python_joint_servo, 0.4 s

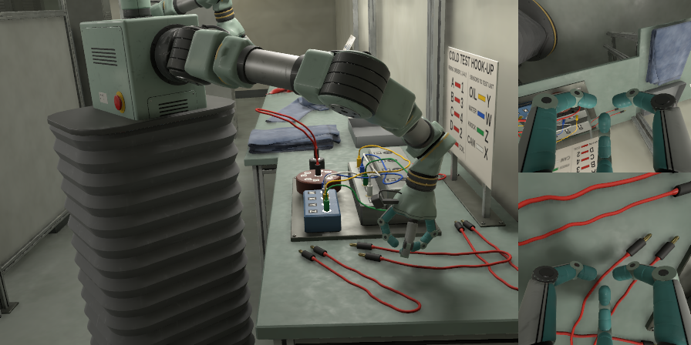R joints 65 79 -98 92 117 -74 -12, 329 -501 42, -14 18 -98, 76 65 1, 26, tips 0 -21 132, 18 11 132, -18 11 133. L joints 106 56 -83 116 134 -122 -9, 475 289 380, 26 5 -97, 33 94 13, 25, tips 0 21 133, 18 -11 133, -18 -10 132. Torso joints 467. Base. Camera -497 -1197 561, 54 79 -29, 81 -58 -8
right.servo_j([1.128, 1.386, -1.709, 1.600, 2.049, -1.294, -0.214])
right.gripper.move(0.026)
right.move_thumb(0.000, -0.021, 0.132)
right.move_index(0.018, 0.011, 0.132)
right.move_middle(-0.018, 0.011, 0.133)
left.servo_j([1.843, 0.979, -1.457, 2.023, 2.338, -2.128, -0.150])
left.gripper.move(0.025)
left.move_thumb(0.000, 0.021, 0.133)
left.move_index(0.018, -0.011, 0.133)
left.move_middle(-0.018, -0.010, 0.132)
torso.move(0.467)
base.move(0.000, 0.000, 0.000)

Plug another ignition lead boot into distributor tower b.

right.servo_j([1.181, 1.362, -1.783, 1.517, 2.234, -1.365, 0.193])
left.servo_j([1.845, 0.978, -1.458, 2.022, 2.341, -2.130, -0.150])
left.gripper.move(0.026)
left.move_thumb(0.000, 0.021, 0.132)
left.move_index(0.018, -0.011, 0.132)
left.move_middle(-0.018, -0.011, 0.132)
